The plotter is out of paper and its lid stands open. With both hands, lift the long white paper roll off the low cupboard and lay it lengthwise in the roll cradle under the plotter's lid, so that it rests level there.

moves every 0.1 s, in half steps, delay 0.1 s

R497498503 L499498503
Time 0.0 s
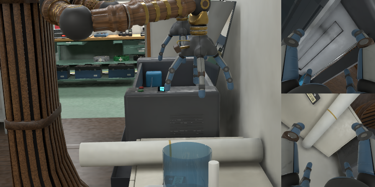C512 R550575603500600500506500600195t500390679i609500679m500609679r391500679e450514572 L553570757500600500494500400195t500610679i610500679m500390679r390500679e469512696

Le503516503
Le504538507
L497500503e505548509
Le506550511
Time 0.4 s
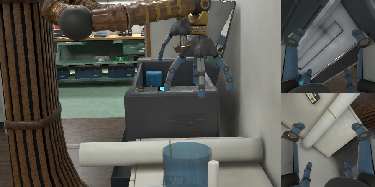C512 R549575603500600500506500600195t500390679i609500679m500609679r391500679e450514572 L553570757500600500494500400195t500610679i610500679m500390679r390500679e470518698

R499496503 Le506550513
Le507548515
Le508548516
L496500501e507538515
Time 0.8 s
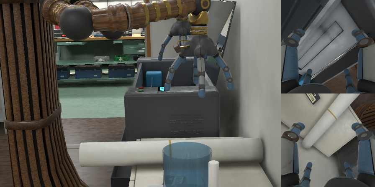C512 R550575603500600500506500600195t500390679i609500679m500609679r391500679e450514572 L553570757500600501494501400195t500610679i610500679m500390679r390500679e471529701

R498498501498498501500 L492500494e496506499
R498498501498496501500 L486500484497502499500e484490489
R500498500496494501500 L476498466496506499500e468490481
R501498497494492502500 L465498453496508499500
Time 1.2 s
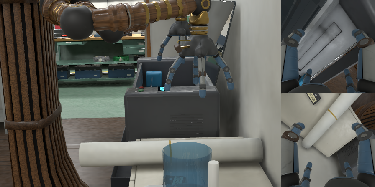C512 R550575603499600499504501600195t500390679i609500679m500609679r391500679e451514572 L551571754500600499493499400195t500610679i610500679m500390679r390500679e469530700

R503498497494488502500 L456496437495508497500
R503502497492486503500 L447498423495510497500
R503504495492486503500 L442500416493512498500
R503504495492484503500 L443500414493512498500e418494477
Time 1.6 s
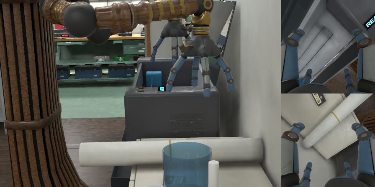C512 R551576601497600494493506600195t500390679i609500679m500609679r391500679e454512573 L539570736502600495484495401195t500610679i610500679m500390679r390500679e450531693

R503506497491484503500 L445498413493512498500
R503508497491484503500 L445498413491512499500e424506488
R505508496491484503500 L445500413491512499500e429516494
R504508494491484503500 L447498410491512499500e432522500
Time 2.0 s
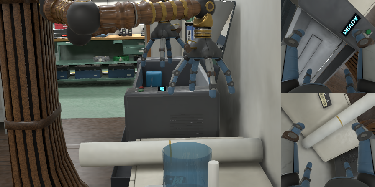C512 R552578599496599487480512597195t500390679i609500679m500609679r391500679e457510574 L527571715503599489475490404195t500610679i610500679m500390679r390500679e431532690

R503510495491484503500 L447498410493512498500e435520503
R503514497492484503500 L447500410493512498500
R503514497492484503500 L449500410491514499500e442506503
R503516495491486505500 L450498409491514499500e447510505
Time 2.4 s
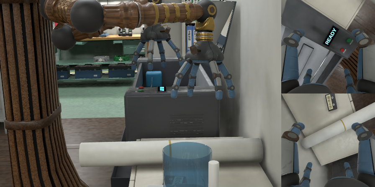C512 R553581597495598480467517593195t500390679i609500679m500609679r391500679e459509575 L516571694504599484465486407195t500610679i610500679m500390679r390500679e416536690

R503516495491486503500 L451498411491512499500e452514508
R503518495491484503500 L453498410491512497500e459516510
R503518495492484503500 L452498408491514497500e466520511
R503518495492486503500 L454498406491514497500e472520511
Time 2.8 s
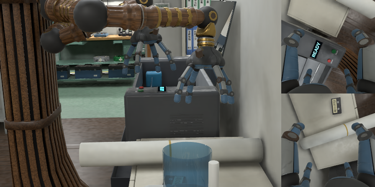C512 R554586595495596473456522587195t500390679i609500679m500609679r391500679e462509576 L505570673504598478456482412195t500610679i610500679m500390679r390500679e405540693

R503520497492486503500 L455500405491512497500e473512509
R503520497492484503500 L458500407491512499500e481510506
R503522495492484503500 L458498407489514499500e487506504
R503522495491486503500 L460498406489514498500e491506505
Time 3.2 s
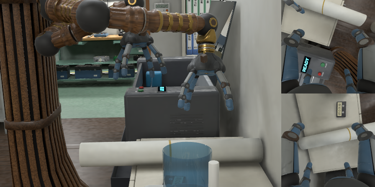C512 R555591593496594467445526580195t500390679i609500679m500609679r391500679e463510577 L496571651503596473448478418195t500610679i610500679m500390679r390500679e400542695

R501522497492488503500 L461500403491514497500e495506504
R503522497492488503500 L464506405491514497500e496498499
R501524497492488503500 L466512404489512498500
R501522497494488502500 L468520405489512498500
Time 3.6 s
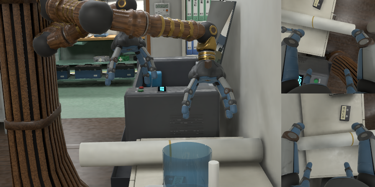C512 R556597592497592461437528572195t500390679i609500679m500609679r391500679e466511578 L487572628501594467439475425195t500610679i610500679m500390679r390500679e398542695

R499520498496490501500 L473528408490512495500
R501516497496492501500 L476536409490512495500
R500512500496494501500 L477548413491512497500
R499508503498496501500 L482558422491512497500e521506499
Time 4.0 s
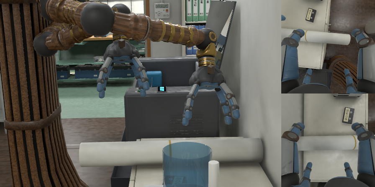C512 R557601591498591458432529567195t500390679i609500679m500609679r391500679e466512578 L481581607500593463432473432195t500610679i610500679m500390679r390500679e401542695

R499502503 L488566434491510497500e523510501
L494570449491506499500e526516502
L495566468493504498500
L499554484
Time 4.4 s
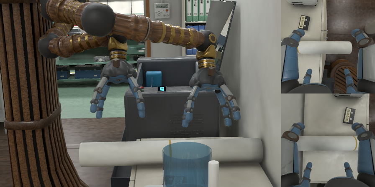C512 R557602591498591458432529567195t500390679i609500679m500609679r391500679e466512578 L479595595498591459428471437195t500610679i610500679m500390679r390500679e404544695

L503536495
L503520503
L501506504
hold
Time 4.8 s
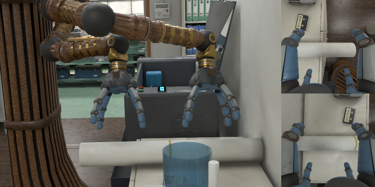C512 R557602591498591458432529567195t500390679i609500679m500609679r391500679e466512578 L479602593499591458427471438195t500610679i610500679m500390679r390500679e405548696

hold
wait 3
R497496503 L497496505
hold
R497496503
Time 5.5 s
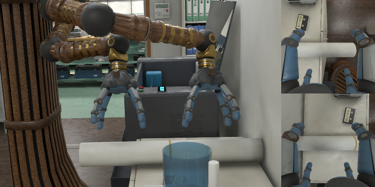C512 R557602591498591458432529567195t500390679i609500679m500609679r391500679e466512578 L479602594499591458427470438195t500610679i610500679m500390679r390500679e405548696

hold
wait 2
Le521518506
Le532536513
Le537540515
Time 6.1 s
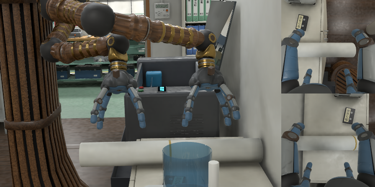C512 R557601591498591458432529567195t500390679i609500679m500609679r391500679e466512578 L479602594499591458427471438195t500610679i610500679m500390679r390500679e408553698

Le537536515
Le539532514
L499498503e539530514
Le541528514
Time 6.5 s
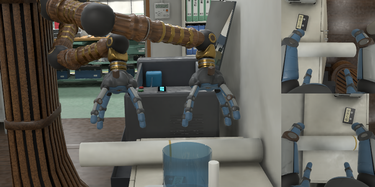C512 R557601591498591458432529567195t500390679i609500679m500609679r391500679e466512578 L479602594500591458427471438195t500610679i610500679m500390679r390500679e413559701

Le541526516
Le541522516
Le542520513
Le542518513
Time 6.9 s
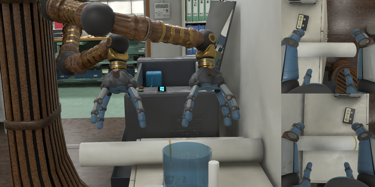C512 R557601591498591458432529567195t500390679i609500679m500609679r391500679e466512578 L479602594500591458427471438195t500610679i610500679m500390679r390500679e422567706

Le542516513
Le542514513
Le542512513
Le542508511
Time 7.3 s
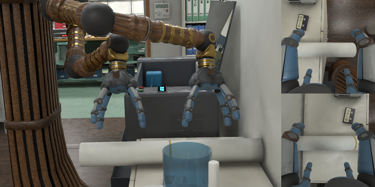C512 R557602591498591458432529567195t500390679i609500679m500609679r391500679e466512578 L479602594500591458427471438195t500610679i610500679m500390679r390500679e429570709

Le535504509
hold
hold
R497504503t500501500i499500500m500499500r501500500 L496504501t500499500i499500500m500501500r501500500
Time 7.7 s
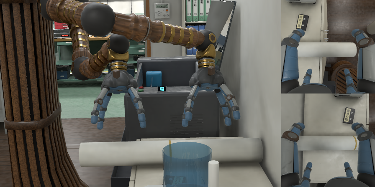C512 R557602591498591458432529567195t500390679i609500679m500609679r391500679e466512578 L479602594499591458427471438195t500610679i610500679m500390679r390500679e435573711

R499512503t500507500i494500500m500494500r506500500 L498512501t500493500i493500500m500507500r507500500
R500524500t500512500i488500500m500488500r512500500 L500524500t500488500i488500500m500512500r512500500
R500536500t500511500i489500500m500489500r511500500 L500536500t500489500i489500500m500511500r511500500
R499550498497498499500t500508500i489500500m500489500r511500500e506524506 L500552500t500492500i489500500m500511500r511500500
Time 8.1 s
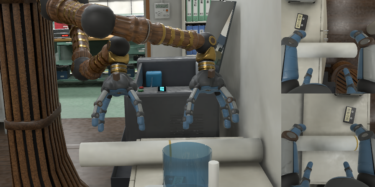C512 R557606591498591458432529567180t500400679i600500679m500600679r400500679e467516579 L479606593499591458427470438180t500600679i600500679m500400679r400500679e435574712

R499562496t500505500i489500500m500489500r511500500 L499562498t500495500i489500500m500511500r511500500
R498564494t500505500i489500500m500489500r511500500 L498566494t500495500i489500500m500511500r511500500
R499562492t500506500i489500500m500489500r511500500 L497562491t500494500i489500500m500511500r511500500
R497552491t500507500i489500500m500489500r511500500 L497552491t500493500i489500500m500511500r511500500
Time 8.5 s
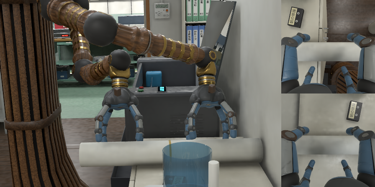C512 R557620589498590457431530566159t500408679i587500679m500587679r413500679e468523581 L480620592499591458427471438159t500592679i587500679m500413679r413500679e435576714

R496540489t500508500i489500500m500489500r511500500 L497538491t500492500i489500500m500511500r511500500
R497524492t500508500i489500500m500489500r511500500 L497524492t500492500i489500500m500511500r511500500
R498512494t500509500i489500500m500489500r511500500 L499512496t500491500i488500500m500512500r512500500
R497504499t500509500i488500500m500488500r512500500 L498504501t500491500i488500500m500512500r512500500
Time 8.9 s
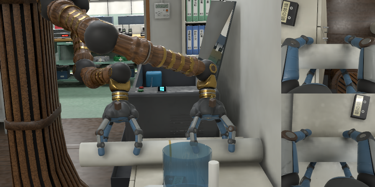C512 R557629587499590457431530566135t500418679i573500679m500573679r427500679e467527582 L480629589499591458427471438136t500582679i573500679m500427679r427500679e436575713

R497500503t500509500i501500500m500488500r512500500 Lt500491500i501500500m500512500r512500500
Rt500509500m500501500r499500500 Lt500491500m500499500r498500500
Rt500505499 Lt500489500
Rt500511498i478502497m501481496r519499496 Lt500495499i488499499m501511498r511501498
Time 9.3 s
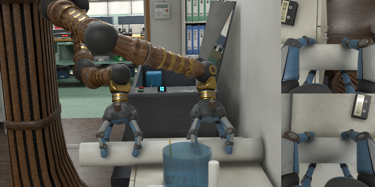C512 R557629587499590457431530566121t500426679i572499679m499567680r434501680e467527582 L480629589499591458427471438120t500573679i573501679m499433679r433499679e436576714

Rt500524496i460501491m501459489r540499489 Lt500483497i468499494m501534492r534501492
Rt500534492i448501483m501447480r554499480 Lt500471493i453499486m501551483r551501483
Rt500534492i453506485m506453483r547495483 Lt500466492i452496485m504550482r550504482
Rt500534492i459512487m512459485r541488485 Lt500466491i456491486m509543484r543510484
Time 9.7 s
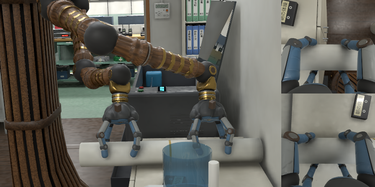C512 R557629586499590457432531566106t500431678i561491677m491557677r444509677e467527582 L480630589499591458428470438107t500569679i562508677m492442677r442491677e436576714

Ri461515487m515461486r539484486 Lt500466491i460487487m514540485r540514485
R497494505i461516487r539482485 L499494503i460485487r540516485
R497488503i460518487m516461486r539480485 L499488503i460484487m515540485r540518485
R497480503i460519486m517461486r539478485 L499480503500502500500i460483487m516540485r540519485
R497464503i460519486m518461485r539477485 L497464503m517540485r540521485
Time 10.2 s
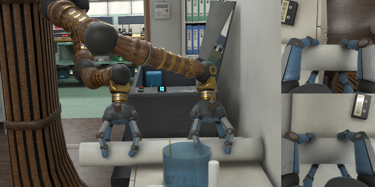C512 R557629586499591458431530566106t500431678i560492678m491557677r443510677e467527581 L479629589499591458428470438106t500568678i561508677m491443677r442491677e436576714

R495446504500500500500i460520486m519460485r539475485 L495446504i459481486m518540485r540522484
R489424506i460521485m520460485r539474484e494462489 L491426503i459480486m519540485r540524484
R487414506i459522485m521460485r539472484e489458487 L489414504
R485406505t500533491i459523484m522460484r539471483e487454485 L486404503i459478485m520540484r540526483
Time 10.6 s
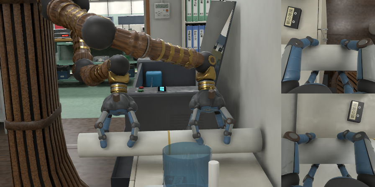C512 R556616587499591457431530566106t500431678i560492678m491557677r443509677e465519578 L478616589499591458427470438106t500568678i561507677m491443677r442491677e435574712

R482402504i459524484m523460484r539469483e487448485 L484402503i459477485m521540485r540528484
R487396504i459525484r539467483e490446489 L488394502i458476484m522540484r540529483
R491398503i459526483m525460484e491452492 L492394503i458475484m523540484r540530483
R495408504i458527483e496456495 L496404501i458474484m524540484r540532483
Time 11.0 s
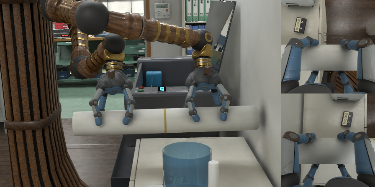C512 R553598587499591458431530566106t500432678i561493678m491558677r443510677e462510576 L476598589499591458427471438106t500568678i561507677m491443677r442492677e434571709

R497418505t499533492i458528483m526460484e501458497 L499414503
R497434505e500472500 L499432504i458473483m525540484e509474482
R499442503t499533492i458529483m528459483r538466483e500476500 L500438500t499467491i458472483m526540484e509462482
R496462506t499532492i458530482m529459483e503486501 L499460503t499467491i458471483m527540483
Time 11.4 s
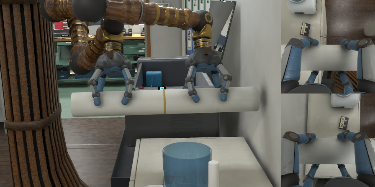C512 R553582587499591458431530566106t500432678i561493678m491558678r443510677e460500575 L475582589499591458427471438106t500568678i561506677m491442677r442491677e434564704

R495472504e503492501 L499470503
Rt499532492i458531482m530459482 L497484505t499467492i458470483m529541483r539532483
L499488504
Rt499532491m532459481 Lt499467492m530541482
